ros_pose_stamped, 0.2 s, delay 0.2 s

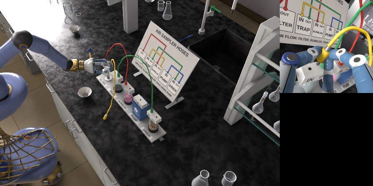R 670 -285 1034, 81 -58 -2, -58 -81 0, 10, tips 0 -16 149, 7 9 147, -7 9 147. Base. Camera 124 -1348 2152, 38 53 -76, 81 -58 0
pose: {position: {x: 0.6703, y: -0.2849, z: 1.0340}, orientation: {x: 0.682, y: -0.217, z: 0.665, w: 0.214}}
gripper: {position: 0.0097}
thumb: {thumb_x: 0.0000, thumb_y: -0.0164, thumb_z: 0.1488}
index: {index_x: 0.0073, index_y: 0.0086, index_z: 0.1472}
middle: {middle_x: -0.0065, middle_y: 0.0086, middle_z: 0.1471}
base: {forward: 0.0000, left: 0.0000, turn_left: 0.000}

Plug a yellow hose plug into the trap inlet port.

pose: {position: {x: 0.6911, y: -0.2954, z: 1.0202}, orientation: {x: 0.679, y: -0.214, z: 0.668, w: 0.216}}
gripper: {position: 0.0090}
thumb: {thumb_x: 0.0000, thumb_y: 0.0145, thumb_z: 0.1309}
index: {index_x: 0.0066, index_y: -0.0091, index_z: 0.1422}
middle: {middle_x: 0.0006, middle_y: -0.0131, middle_z: 0.1377}
base: {forward: 0.0000, left: -0.0001, turn_left: 0.000}
